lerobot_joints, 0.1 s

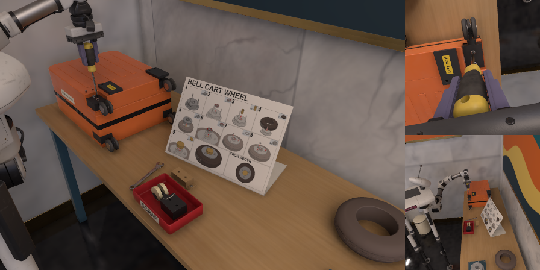R joints -56 116 75 81 65 108 82, 749 95 349, -1 -1 -100, -91 41 0, 33. Torso joints 562. Base. Camera -142 -635 745, 79 28 -55, 33 -94 0
{"j1.pos": -56.4, "j2.pos": 116.3, "j3.pos": 75.1, "j4.pos": 80.6, "j5.pos": 64.8, "j6.pos": 107.6, "j7.pos": 82.3, "grip.pos": 30, "t1.pos": 562.1, "forward.pos": 0.0, "left.pos": 0.0, "turn_left.pos": 0.0}

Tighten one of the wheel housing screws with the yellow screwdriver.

{"j1.pos": -57.8, "j2.pos": 119.9, "j3.pos": 78.8, "j4.pos": 80.9, "j5.pos": 60.9, "j6.pos": 104.2, "j7.pos": 51.5, "grip.pos": 1, "t1.pos": 562.5, "forward.pos": 0.1, "left.pos": 0.0, "turn_left.pos": 0.0}
